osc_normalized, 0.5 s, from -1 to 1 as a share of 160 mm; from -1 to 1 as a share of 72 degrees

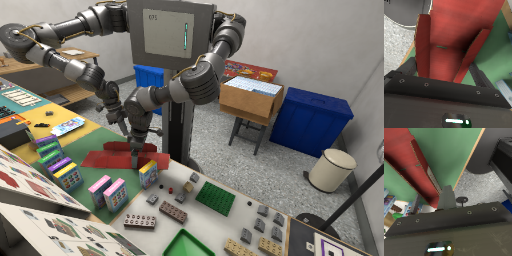R 331 -142 75, 7 31 -95, -98 -16 -12, 0. L 406 -50 20, 5 -13 -99, 98 20 2, 110. Base. Camera 935 255 592, -81 -11 -57, -20 98 8

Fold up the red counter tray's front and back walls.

[0.035, -0.079, 0.044, -0.060, 0.008, 0.006, 1.00, -0.001, 0.001, -0.009, -0.006, 0.001, -0.002, -0.99, 0.000, 0.000, 0.000]
